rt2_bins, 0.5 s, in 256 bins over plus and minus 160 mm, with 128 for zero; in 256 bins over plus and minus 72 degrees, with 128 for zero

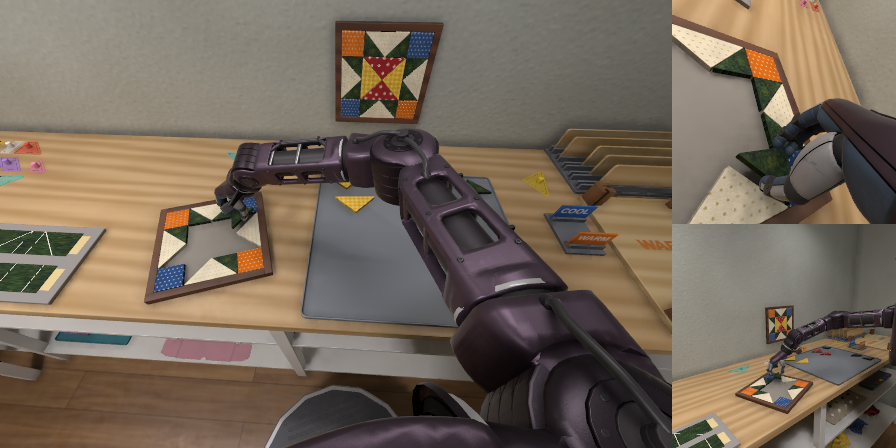R 587 81 40, 0 0 -100, 74 67 0, 29, tips 13 18 105, 20 60 105, 5 61 105, -8 35 51, -18 34 46. Base. Head -17 52. Camera 124 -23 519, 59 -18 -78, -29 -96 0

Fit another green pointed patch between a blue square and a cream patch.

0 128 125 120 128 128 129 211 128 126 129 128 128 128 128 128 128 128 128 128 128 128 128 128 128 128 128 128
